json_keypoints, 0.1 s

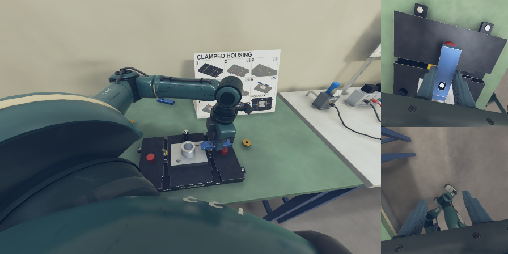R 322 -398 183, 0 1 -100, -63 -78 -1, 61. L 384 193 92, -1 1 -100, -65 -76 0, 28. Base. Head 42 46. Camera 89 54 493, 52 47 -72, 67 -74 0
{"right": {"points": [321.9, -398.9, 303.4, 347.4, -366.5, 183.6, 296.2, -429.6, 183.2]}, "left": {"points": [384.6, 191.8, 211.6, 368.1, 174.6, 91.6, 399.0, 210.7, 91.6]}, "base": [0.0, 0.0, 0.000], "head": [0.736, 0.799]}

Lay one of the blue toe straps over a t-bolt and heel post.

{"right": {"points": [321.8, -399.0, 303.4, 347.3, -366.6, 183.6, 296.2, -429.6, 183.2]}, "left": {"points": [384.6, 191.8, 206.8, 376.9, 184.9, 86.8, 390.3, 200.4, 86.8]}}
